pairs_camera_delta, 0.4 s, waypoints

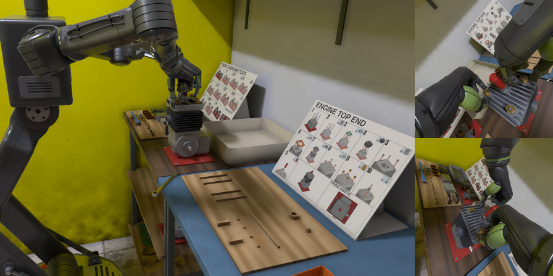R -106 -141 1270, -3 88 47, 46 -40 79, 8, tips 16 31 124, 16 63 126, 6 45 66, -10 42 58, -22 41 52. L -64 -169 1359, 0 96 28, -97 -7 23, 11, tips 14 -28 124, 15 -64 125, 6 -43 74, -10 -40 65, -21 -40 59. Base. Camera 559, 4 -94 -35

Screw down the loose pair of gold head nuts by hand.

R: position x=+1 y=+0 z=+0 rotation rx=+3.5 ry=-18.0 rz=-7.4 grip=-1 thumb thumb_x=-1 thumb_y=+0 thumb_z=+1 index index_x=+0 index_y=-1 index_z=+0 middle middle_x=+0 middle_y=-2 middle_z=+5 ring ring_x=+0 ring_y=-1 ring_z=+5 little little_x=+1 little_y=-2 little_z=+6 | L: position x=-1 y=+1 z=+0 rotation rx=+0.9 ry=-19.0 rz=-7.4 grip=-1 thumb thumb_x=+2 thumb_y=-1 thumb_z=+0 index index_x=+0 index_y=+0 index_z=+0 middle middle_x=+0 middle_y=+0 middle_z=+0 ring ring_x=+0 ring_y=+0 ring_z=+1 little little_x=+0 little_y=+1 little_z=+1 | base forward=+0 left=+0 turn_left=+0.0
